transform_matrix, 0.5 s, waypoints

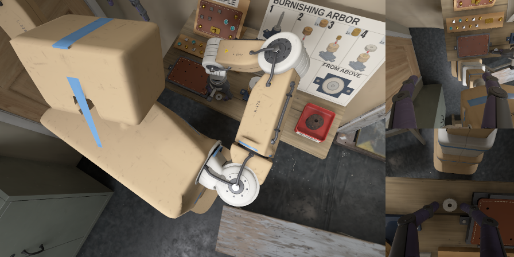R 317 -52 25, 0 0 -100, -6 100 0, 41, tips 0 -29 146, 0 28 147. L 309 269 358, 0 0 -100, 0 -100 0, 126, tips 0 75 146, 0 -74 147. Base. Camera -3 -258 848, 16 26 -95, 53 -84 -14
right matrix: -0.998 -0.061 -0.005 0.317 -0.061 0.998 0.000 -0.052 0.005 0.001 -1.000 0.025; gripper: 0.041; thumb: 0.000 -0.029 0.146; index: 0.000 0.028 0.147
left matrix: 1.000 0.000 -0.002 0.309 0.000 -1.000 -0.002 0.269 -0.002 0.002 -1.000 0.358; gripper: 0.126; thumb: 0.000 0.075 0.146; index: 0.000 -0.074 0.147
base: 0.000 0.000 0.000

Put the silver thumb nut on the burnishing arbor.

right matrix: -0.998 -0.061 -0.003 0.317 -0.061 0.998 0.003 -0.052 0.003 0.003 -1.000 0.018; gripper: 0.013; thumb: 0.000 -0.019 0.146; index: 0.000 0.018 0.147
left matrix: 1.000 0.000 -0.001 0.309 0.000 -1.000 -0.001 0.270 -0.001 0.001 -1.000 0.358
